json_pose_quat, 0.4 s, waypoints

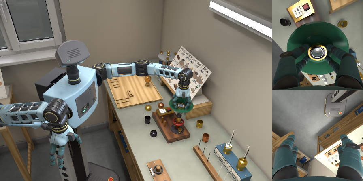R 271 -389 423, 0 0 -100, 0 100 0, 112, tips 19 -66 131, 19 66 131, -19 66 131, -19 -66 131. L 607 281 253, 0 0 -100, 96 28 0, 41, tips 19 29 131, 19 -29 131, -19 -29 131, -19 29 131. Base. Camera 754 -841 1175, -30 75 -59, 93 37 0
{"right": {"position": [0.271, -0.389, 0.423], "rotation": [0.001, 0.000, -1.000, -0.001], "gripper": 0.112, "thumb": [0.019, -0.066, 0.131], "index": [0.019, 0.066, 0.131], "middle": [-0.019, 0.066, 0.131], "ring": [-0.019, -0.066, 0.131]}, "left": {"position": [0.607, 0.281, 0.253], "rotation": [0.001, 0.599, 0.801, 0.002], "gripper": 0.041, "thumb": [0.019, 0.029, 0.131], "index": [0.019, -0.029, 0.131], "middle": [-0.019, -0.029, 0.131], "ring": [-0.019, 0.029, 0.131]}, "base": [0.000, 0.000, 0.000]}

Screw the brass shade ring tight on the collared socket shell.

{"right": {"position": [0.271, -0.390, 0.423]}, "left": {"rotation": [0.003, 0.121, 0.993, 0.000], "gripper": 0.042, "thumb": [0.019, 0.028, 0.131], "middle": [-0.019, -0.028, 0.131], "ring": [-0.019, 0.028, 0.131]}}
